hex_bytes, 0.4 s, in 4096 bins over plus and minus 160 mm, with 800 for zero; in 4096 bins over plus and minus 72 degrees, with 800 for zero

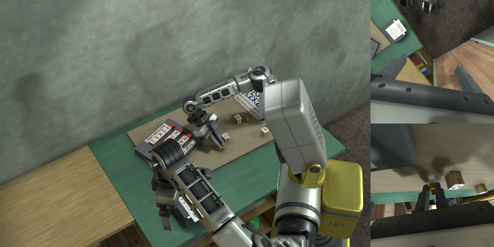R 83 1416 1176, 55 77 -33, 52 0 85, 14. L -70 1005 635, 0 100 0, -23 0 -97, 110. Base. Camera 1453, -3 74 67, 100 4 0

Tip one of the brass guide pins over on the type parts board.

79C8BF6447088D7A49FFF800800800800800800000800800800
